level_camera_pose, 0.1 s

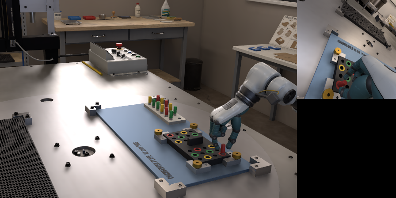R 232 474 971, 0 100 0, -98 0 -20, 10, tips 15 29 125, 16 64 126, 6 45 70, -10 41 62, -22 40 57. Base. Camera 533, 1 33 94, 100 -4 0
R558618493500600500402500480010t500500500i500500500m500500500r500500500l500500500 B500500500

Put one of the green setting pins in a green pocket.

Ri499500500m500500502r500500502l500500502
